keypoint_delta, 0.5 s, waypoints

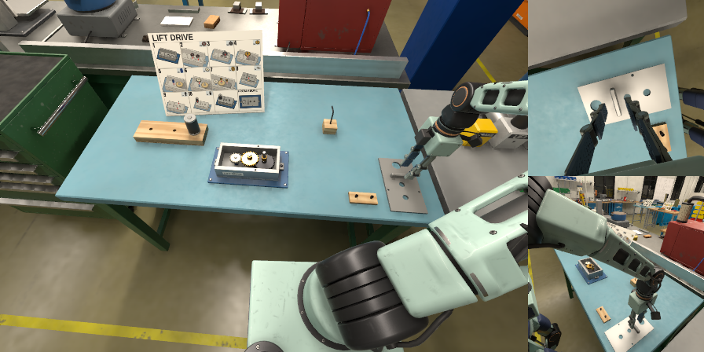R 481 627 434, -1 100 0, -8 0 -100, 41. Base. Camera 692, 0 84 54, 100 0 0

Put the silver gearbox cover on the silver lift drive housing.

R498508501502501494503501505 B500500500
